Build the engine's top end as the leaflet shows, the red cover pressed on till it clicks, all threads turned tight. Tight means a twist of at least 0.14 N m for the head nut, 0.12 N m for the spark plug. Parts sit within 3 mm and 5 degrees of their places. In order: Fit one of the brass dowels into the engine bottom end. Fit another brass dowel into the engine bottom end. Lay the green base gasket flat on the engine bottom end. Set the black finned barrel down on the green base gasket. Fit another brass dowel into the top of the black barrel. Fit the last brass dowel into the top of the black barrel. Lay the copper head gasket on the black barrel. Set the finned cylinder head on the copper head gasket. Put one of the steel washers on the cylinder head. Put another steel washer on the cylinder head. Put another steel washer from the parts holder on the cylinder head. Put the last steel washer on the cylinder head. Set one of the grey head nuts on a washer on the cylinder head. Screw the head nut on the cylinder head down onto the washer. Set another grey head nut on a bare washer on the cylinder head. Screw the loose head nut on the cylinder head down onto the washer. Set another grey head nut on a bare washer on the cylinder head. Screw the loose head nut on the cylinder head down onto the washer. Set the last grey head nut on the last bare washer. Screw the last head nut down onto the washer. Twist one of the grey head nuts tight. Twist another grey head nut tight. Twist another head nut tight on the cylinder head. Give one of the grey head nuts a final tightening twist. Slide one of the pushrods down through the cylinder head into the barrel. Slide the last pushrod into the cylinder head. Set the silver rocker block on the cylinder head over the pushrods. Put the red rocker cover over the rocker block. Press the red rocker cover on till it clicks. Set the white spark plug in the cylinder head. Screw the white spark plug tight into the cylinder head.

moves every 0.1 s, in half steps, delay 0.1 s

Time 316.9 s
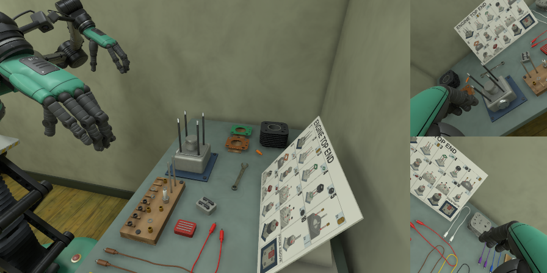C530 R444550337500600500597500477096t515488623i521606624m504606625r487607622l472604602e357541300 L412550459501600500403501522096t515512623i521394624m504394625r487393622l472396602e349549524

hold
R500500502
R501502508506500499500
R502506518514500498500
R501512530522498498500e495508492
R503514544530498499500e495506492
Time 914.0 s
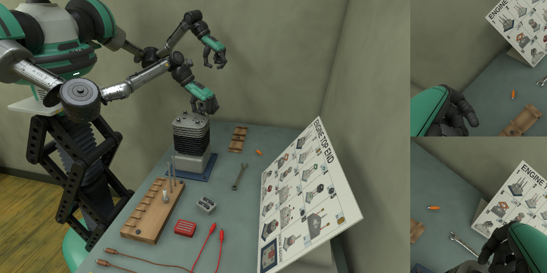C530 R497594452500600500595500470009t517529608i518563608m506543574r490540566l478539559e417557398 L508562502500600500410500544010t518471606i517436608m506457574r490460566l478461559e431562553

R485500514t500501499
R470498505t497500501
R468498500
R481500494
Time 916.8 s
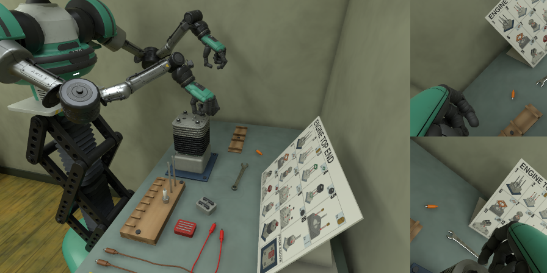C530 R497595450499600499595500469007t509531607i518563608m506543574r490540566l478539559e416557397 L508562501500600501410500544010t518471606i517436608m506457574r490460566l478461559e431562553

R490500537t515502498
R478500537t517502498
R477500515t509502498
R483500496t497500500
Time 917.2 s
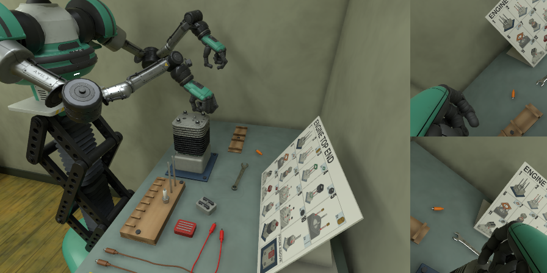C530 R496595455500600500595500470006t523532606i518563608m506543574r490540566l478539559e416558399 L509562502500600500410500544010t518471606i517436608m506457574r490460566l478461559e431562553

R492498485t494499501
R498500480t494499501
R498500480e500496484
R495502476
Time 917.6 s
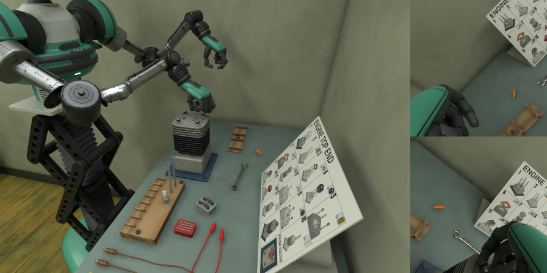C530 R494594454500600500595500470007t519531606i519563607m506543574r490540566l478539559e416558397 L509562503500600500410500544010t518471606i517436608m506457574r490460566l478461559e431562553

R491502473t499500500
R485502473i499498500
R486500481i499497499
R500500486i500496499
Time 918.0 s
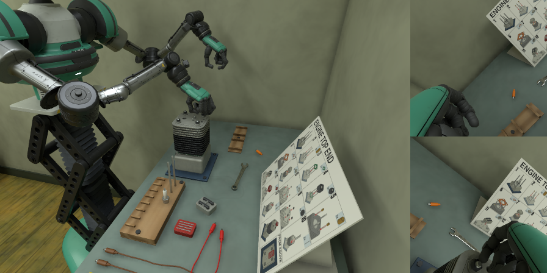C530 R493594450500600499595500469008t518531606i518565608m506543574r490540566l478539559e415559393 L509563502500600500410500544010t518471606i517436608m506457574r490460566l478461559e431562553

R517500488
R527500493i500499500
R528500497
R517498504i500501500
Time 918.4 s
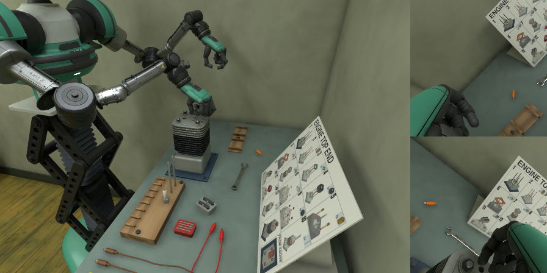C530 R495595448500600499595500469006t518531606i518562608m506543574r490540566l478539559e415558393 L509562502500600500410500544010t518471606i517436608m506457574r490460566l478461559e431562553

R503498510
R500498516
R500498522
R505500524t504500500
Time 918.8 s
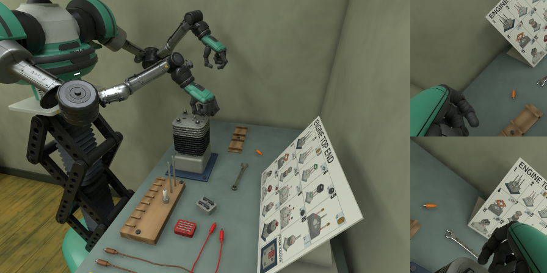C530 R497595449500600499595500469007t514531606i518563608m506543574r490540566l478539559e416557395 L509562502500600500410500544010t518471606i517436608m506457574r490460566l478461559e431562553

R509500525
R513500525t508501500
R515500523t509502499
R506502513t505503498
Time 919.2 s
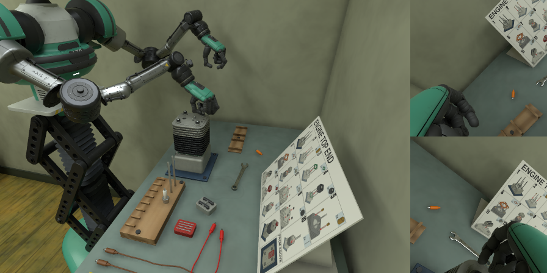C530 R497594452500600500595500470009t517529608i518563608m506543574r490540566l478539559e417557398 L508562502500600500410500544010t518471606i517436608m506457574r490460566l478461559e431562553

R485500514t501501499
R470498505t498500500
R468498500t497500500
R481498494
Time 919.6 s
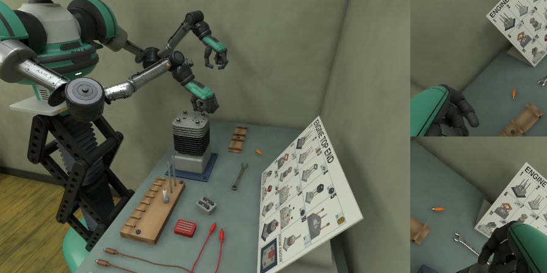C530 R496595455500600499595500469006t520532606i518563608m506543574r490540566l478539559e417558399 L509563502500600500410500544010t518471606i517436608m506457574r490460566l478461559e431562553

R495500492
R500502484
R498500480
R493500477i499498500
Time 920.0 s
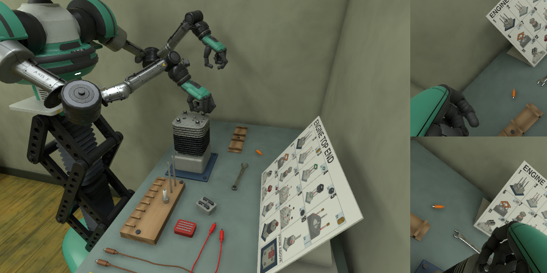C530 R494595454500600499595500470007t518532606i518564608m506543574r490540566l478539559e415559396 L509563503500600500410500544010t518471606i517436608m506457574r490460566l478461559e431562553

R491500473e496498478
R487502471
R486500479i500495498
R500500486i500496498
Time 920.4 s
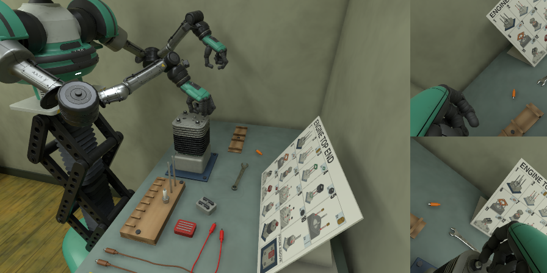C530 R493594450500600499595500469007t518532606i517564609m506543574r490540566l478539559e415558393 L509563502500600500410500544010t518471606i517436608m506457574r490460566l478461559e431562553

R517500488i500497499
R517500492i500500501
Ri500501500
Ri500501500
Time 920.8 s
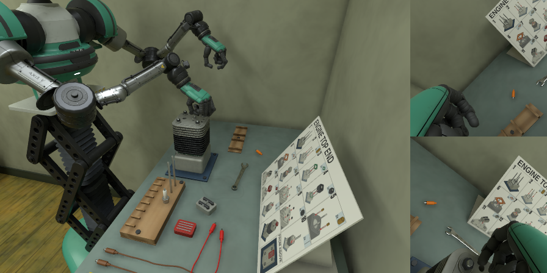C530 R494595448500600499595500469005t518532606i518561608m506543574r490540566l478539559e414558392 L509562502500600500410500544010t518471606i517436608m506457574r490460566l478461559e431562553

hold
hold
hold
R503498510
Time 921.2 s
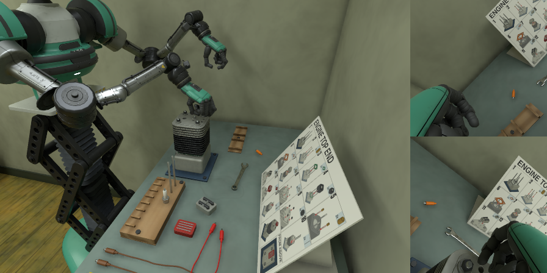C530 R494595447500600499595500469006t518532606i518562608m506543574r490540566l478539559e414558392 L509562502500600500410500544010t518471606i517436608m506457574r490460566l478461559e431562553

R504498516
R504500520
R504500516500498500500
R503498510500486500500
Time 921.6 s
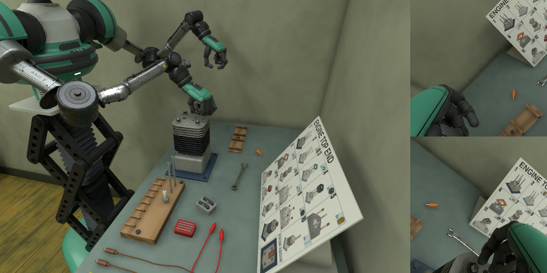C530 R495595450500600499595500469006t518532606i518562608m506543574r490540566l478539559e415558395 L509562502500600500410500544010t518471606i517436608m506457574r490460566l478461559e431562553

R502498502500472500500
R502500498500464500500
R500500500500460500500
R500500500500460500500
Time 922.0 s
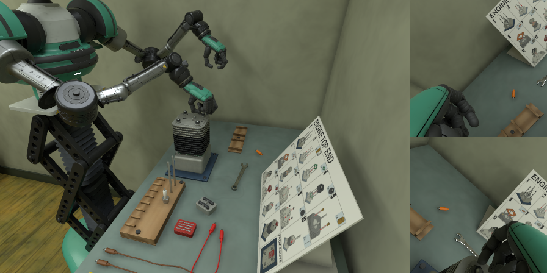C530 R495595451500600499599500486006t518532606i518562608m506543574r490540566l478539559e415558392 L509562502500600500410500544010t518471606i517436608m506457574r490460566l478461559e431562553

R500498500502462500500
R502498500502462500500e497492472
R502500500500464500500
R500502500500478500500
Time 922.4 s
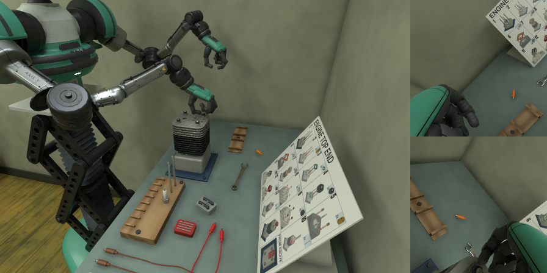C530 R496595452500600499599500514006t518532606i518562608m506543574r490540566l478539559e414557387 L509562502500600500410500544010t518471606i517436608m506457574r490460566l478461559e431562553

R500502500500492500500
hold
hold
R498500500
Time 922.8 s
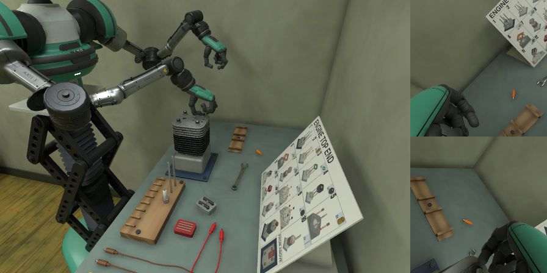C530 R496595452500600499597501524006t518532606i518562608m506543574r490540566l478539559e414556385 L509562502500600500410500544010t518471606i517436608m506457574r490460566l478461559e431562553

hold
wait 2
Rt499505500i500495500
hold
Rt500504500
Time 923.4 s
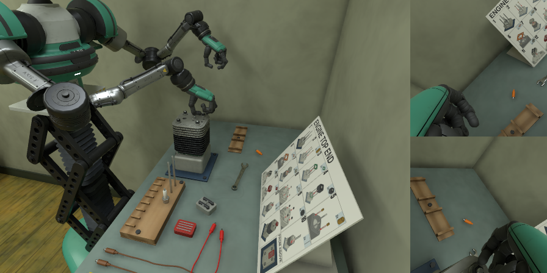C530 R496595452500600499597501524005t518532606i518562608m506543574r490540566l478539559e413556385 L509562502500600500410500544010t518471606i517436608m506457574r490460566l478461559e431562553

Rt500498500
Rt501509494i502489494m500500499r500500499l501500499
Rt503521486i505480485m500500497r500500497l501500497
Rt505529479i507474478
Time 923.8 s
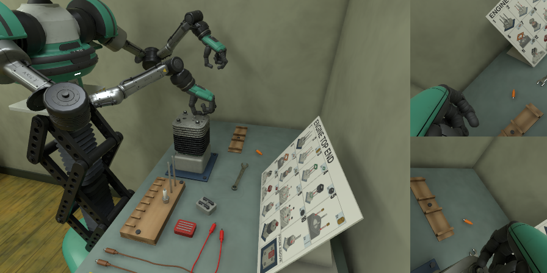C530 R496595451500600499597501524001t517534606i518558608m506543573r490540565l479539559e413556385 L509562502500600500410500544010t518471606i517436608m506457574r490460566l478461559e431562553

Rm500500497r500500497
Rt505529478i507472477m500500497r500500497l500500498
Rm500500497l500500498
Ri507472476m500500497r500500497l500501498
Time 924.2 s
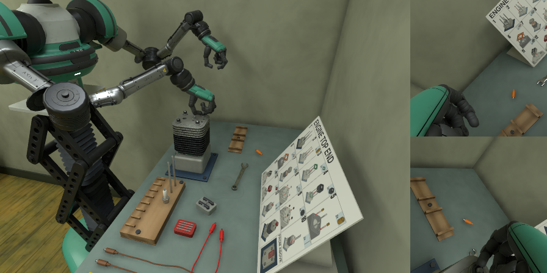C530 R496595451500600499597500524001t518535606i518559608m506543569r490540561l479540556e413556385 L509562502500600500410500544010t518471606i517436608m506457574r490460566l478461559e431562553

Rm500500497r500500497l501501498
hold
R502500500500510500500m500500497r500501497l500501498
R500500500500528500500
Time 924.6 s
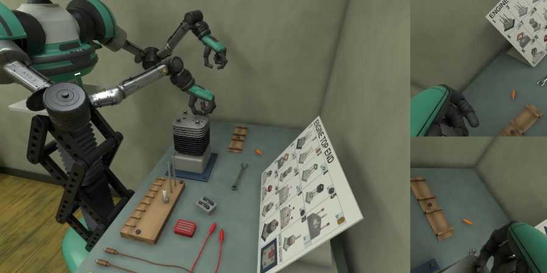C530 R496595451500600499597500523001t518536606i518559608m506543566r490540559l479541553e413556385 L509562502500600500410500544010t518471606i517436608m506457574r490460566l478461559e431562553

R500500500500544500500
R500500500500550500500m500501498r499501499l500501499
R500500500500538500500
R500500500500520500500
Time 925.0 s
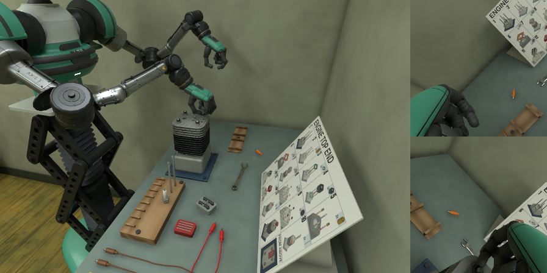C530 R495595451500600499600500494001t517536606i519559609m506544563r490541557l478542552e414558390 L509562502500600500410500544010t518471606i517436608m506457574r490460566l478461559e431562553

Rr500502499
hold
hold
hold
R500500500500520500500
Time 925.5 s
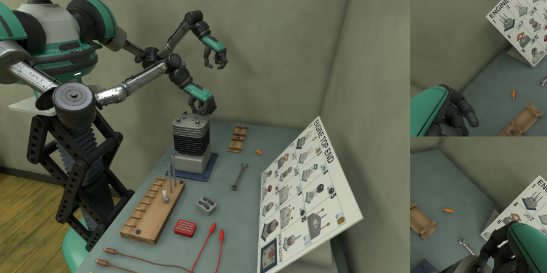C530 R495595451500600499599500490001t517536606i519559609m506545563r490543556l478542551e414558391 L509562502500600500410500544010t518471606i517436608m506457574r490460566l478461559e431562553

R500500500500536500500
R500500500500530500500
hold
hold
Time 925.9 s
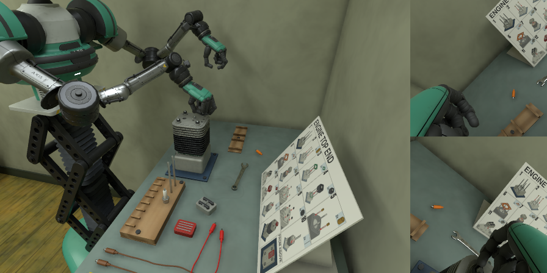C530 R495595452500600499596500472001t517536606i519559609m506545563r490543556l478542551e415558395 L509562502500600500410500544010t518471606i517436608m506457574r490460566l478461559e431562553

hold
hold
hold
R500500500500520500500e506494515
R498500500500536500500
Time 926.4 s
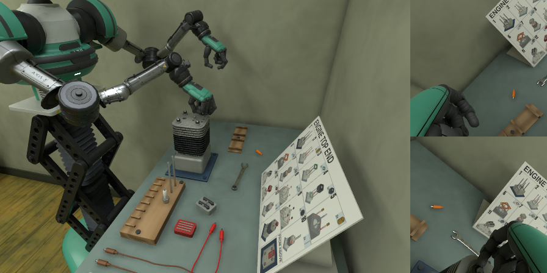C530 R495595452500600499596500472001t517536606i519559609m506545563r490543556l478542551e415558395 L509562502500600500410500544010t518471606i517436608m506457574r490460566l478461559e431562553

R498500500500530500500
hold
R500500500
hold
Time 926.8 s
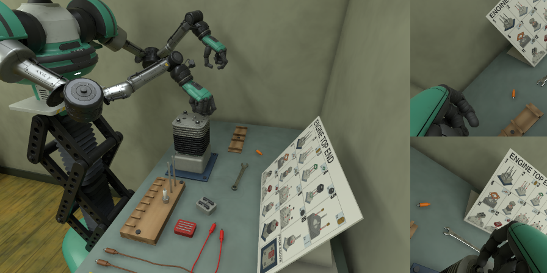C530 R495595452500600499590500456001t517536606i519559609m506545563r490543556l478542551e416558399 L509562502500600500410500544010t518471606i517436608m506457574r490460566l478461559e431562553

hold
hold
R498500500500514500500e509488507
R498502500500526500500e516480514
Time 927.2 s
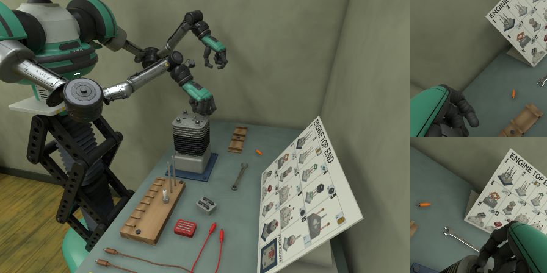C530 R495595452500600499590500456001t517536606i519559609m506545563r490543556l478542551e416558399 L509562502500600500410500544010t518471606i517436608m506457574r490460566l478461559e431562553

R498500500500522500500
hold
Ri507471474m500501500
hold
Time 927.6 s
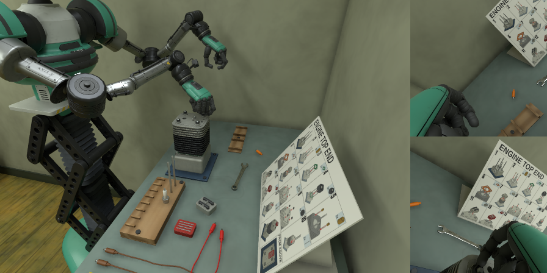C530 R495595452500600499584499446001t516536606i519560609m506545563r490543556l478542551e418555401 L509563502500600500410500544010t518471606i517436608m506457574r490460566l478461559e431562553

hold
R500500500t503516490i503483489
R500498502500500500500t500499500i500499500m500499500e506490495
Ri500501500e506488495
R500496500t500498500i500502500
